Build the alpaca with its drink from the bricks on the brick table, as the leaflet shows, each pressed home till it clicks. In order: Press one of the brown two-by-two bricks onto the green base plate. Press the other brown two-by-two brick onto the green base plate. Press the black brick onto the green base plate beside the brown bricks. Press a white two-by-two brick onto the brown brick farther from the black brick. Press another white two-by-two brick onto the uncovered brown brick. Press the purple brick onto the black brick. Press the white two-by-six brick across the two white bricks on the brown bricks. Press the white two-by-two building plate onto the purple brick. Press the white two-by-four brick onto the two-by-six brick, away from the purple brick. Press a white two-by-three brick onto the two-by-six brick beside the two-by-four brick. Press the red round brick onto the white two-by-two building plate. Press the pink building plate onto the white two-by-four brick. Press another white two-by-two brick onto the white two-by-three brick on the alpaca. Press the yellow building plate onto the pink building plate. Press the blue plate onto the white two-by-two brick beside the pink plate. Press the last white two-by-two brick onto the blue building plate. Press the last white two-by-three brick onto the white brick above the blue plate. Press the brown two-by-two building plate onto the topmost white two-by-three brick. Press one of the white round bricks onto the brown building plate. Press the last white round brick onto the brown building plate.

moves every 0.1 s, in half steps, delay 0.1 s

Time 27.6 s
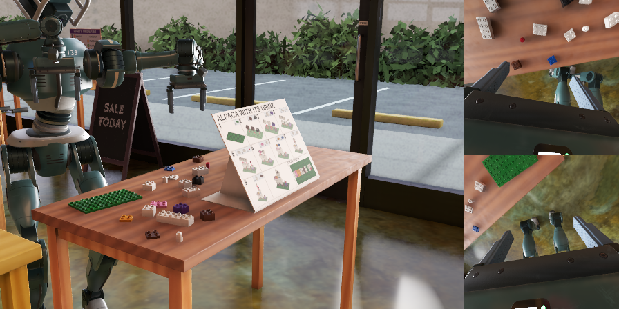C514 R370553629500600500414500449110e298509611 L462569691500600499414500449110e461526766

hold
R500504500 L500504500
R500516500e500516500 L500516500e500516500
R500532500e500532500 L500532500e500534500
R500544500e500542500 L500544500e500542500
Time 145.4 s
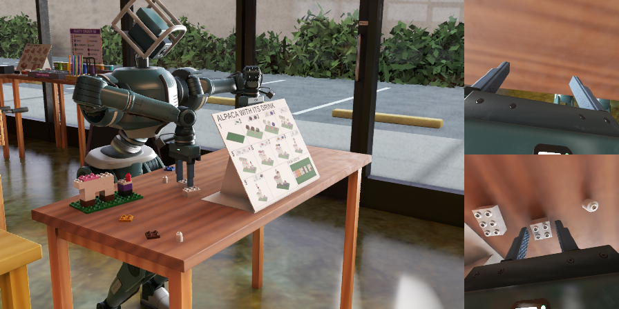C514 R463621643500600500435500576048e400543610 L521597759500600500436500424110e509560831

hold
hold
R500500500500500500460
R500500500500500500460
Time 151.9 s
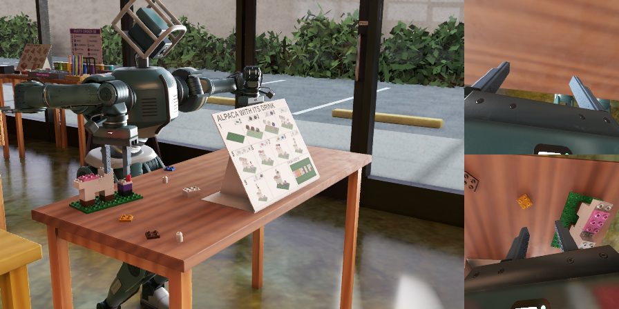C514 R425595579500600501404499528047e357547613 L521597759500600500436500424110e509560831

R525566456498468500500
R515570469498472500500
R508560481500478500500
R503544492500486498500e508504497
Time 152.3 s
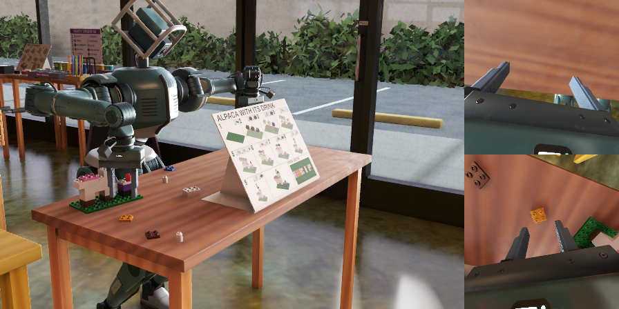C514 R430609571499600500400499505047e365549610 L521597759500600500436500424110e509560831

R502528498
R500516500498498500500
hold
hold
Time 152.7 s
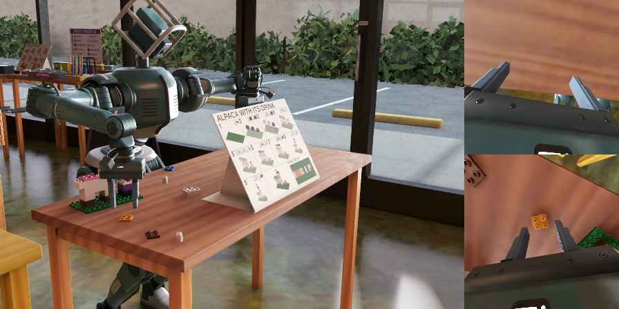C514 R430615570500600500400500500047e367550609 L521597759500600500436500424110e509560831

hold
R502508500
R504518500
R504526500
R504528500
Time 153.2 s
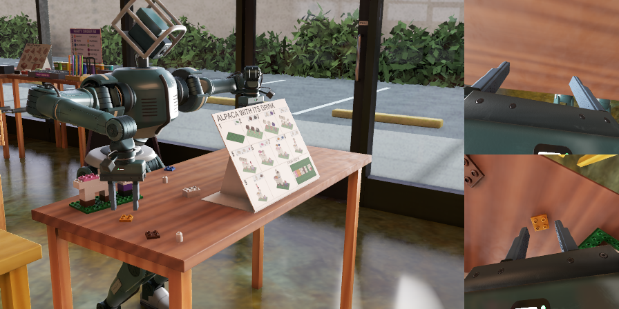C514 R430617570500600500400500500047e367550609 L521597759500600500436500424110e509560831

R502526500
R500520500
R500514500
R500508500
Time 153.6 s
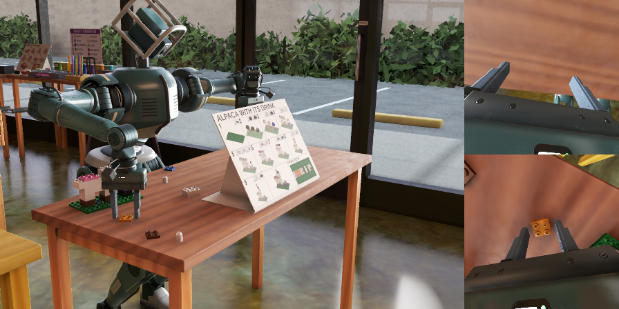C514 R431622570500600500400500501047e368552609 L521597759500600500436500424110e509560831

hold
hold
R500500500500500500460
R500500500500500500460
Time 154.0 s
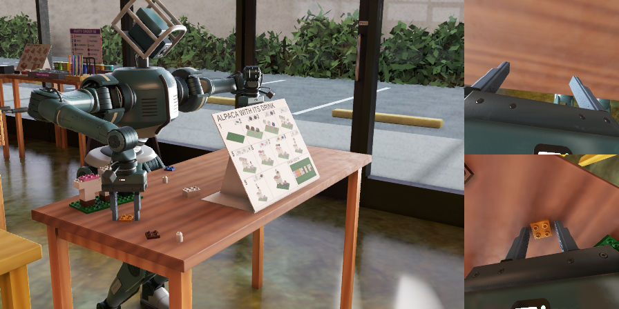C514 R431623570500600500400500501047e368552609 L521597759500600500436500424110e509560831

R500500500500500500460
R500500500500500500464
hold
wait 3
R500488500
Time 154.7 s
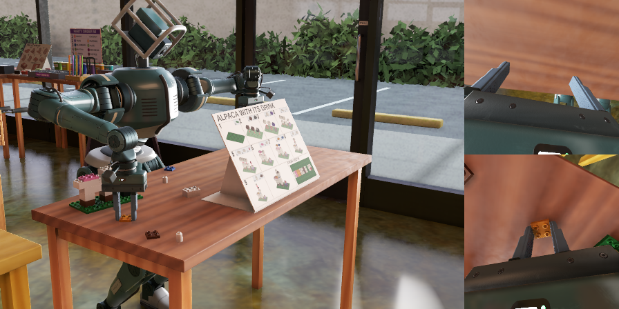C514 R431623570500600500400500501031e368552609 L521597759500600500436500424110e509560831

R500472502500504500500
R493448509500514500500
R482432516500522500500
R469426527500530498500
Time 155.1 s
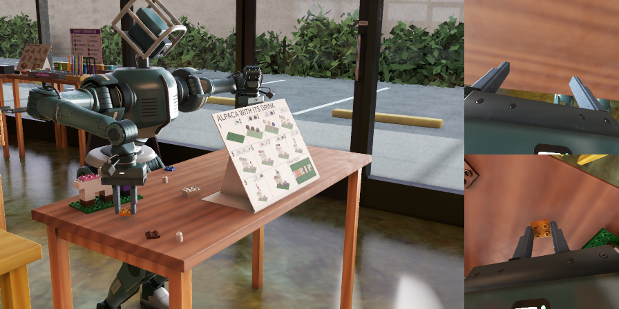C514 R430617571500600500400500505031e366551609 L521597759500600500436500424110e509560831

R460432536502536500500
R455440541502538500500
R453448545502536500500
R451452547502536500500
